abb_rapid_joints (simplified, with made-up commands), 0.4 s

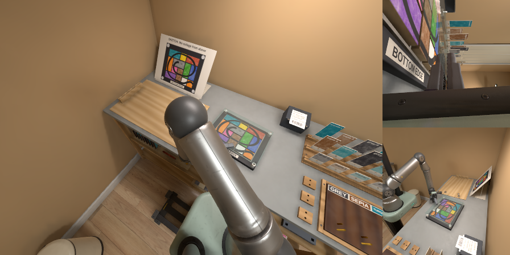R joints -69 54 -6 122 -69 83 81, 373 193 61, 70 -71 -6, 8 0 100, 3. Torso joints 509. Base. Camera -6 188 690, 49 30 -82, 53 -85 0
MoveAbsJ [-68.7,54.4,-5.9,121.7,-68.5,83.4,81.3], v10, fine, tool0;
g_MoveTo 2.7;
Set_torso [509.5];
Set_base [0.0,0.0,0.0];

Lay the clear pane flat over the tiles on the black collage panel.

MoveAbsJ [-68.8,54.8,-6.0,121.5,-68.4,83.6,81.8], v10, fine, tool0;
g_MoveTo 0.4;
